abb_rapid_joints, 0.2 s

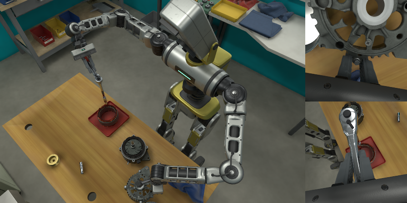R joints 78 91 -65 95 -50 91 -71, 367 -387 378, 11 64 -76, 99 -17 -1, 13. L joints 61 40 -85 88 -112 74 11, 460 193 63, 2 -1 -100, -63 -78 0, 14. Torso joints 473. Base. Camera 656 381 1176, -39 -43 -82, -74 68 0
T_ROB_R: MoveAbsJ [77.7,91.2,-64.6,95.2,-49.6,91.3,-70.7], vmax, fine, tool0;
T_ROB_R: g_MoveTo 12.8;
T_ROB_L: MoveAbsJ [61.2,39.6,-85.3,87.7,-112.3,74.1,11.3], vmax, fine, tool0;
T_ROB_L: g_MoveTo 14.4;
Set_torso [472.8];
Set_base [0.0,0.0,0.0];

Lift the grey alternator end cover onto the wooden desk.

T_ROB_R: MoveAbsJ [77.8,91.4,-64.5,95.2,-49.3,91.3,-70.7], vmax, fine, tool0;
T_ROB_R: g_MoveTo 0.0;
T_ROB_L: MoveAbsJ [58.5,38.4,-86.1,84.9,-114.5,70.1,10.8], vmax, fine, tool0;
T_ROB_L: g_MoveTo 0.3;
Set_base [0.2,0.1,0.0];
